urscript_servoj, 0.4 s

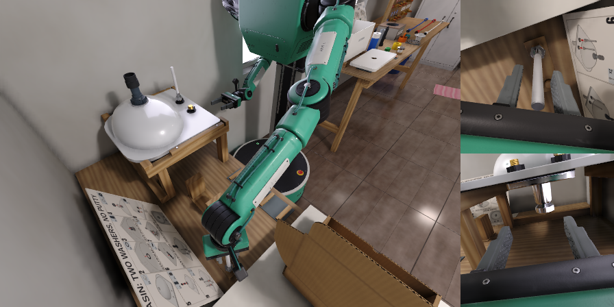R joints -46 1 -17 114 13 31 -23, 323 -130 149, 99 9 13, 9 -100 -1, 66. L joints 71 27 -94 22 95 -70 57, 761 471 110, 0 0 -100, 89 -46 0, 36. Torso joints 704. Base. Camera 879 667 751, -43 -56 -70, -76 65 -5
servoj([-0.8080, 0.0250, -0.2990, 1.9865, 0.2184, 0.5394, -0.3959]) # right
rq_move(101) # right
servoj([1.2440, 0.4796, -1.6417, 0.3917, 1.6644, -1.2173, 0.9958]) # left
rq_move(171) # left
set_torso([0.704])
set_base([0.000, 0.000, 0.0000])

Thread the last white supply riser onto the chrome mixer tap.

servoj([1.2443, 0.4818, -1.6415, 0.3957, 1.6644, -1.2186, 0.9973]) # left
rq_move(255) # left
set_base([0.000, 0.000, -0.0003])
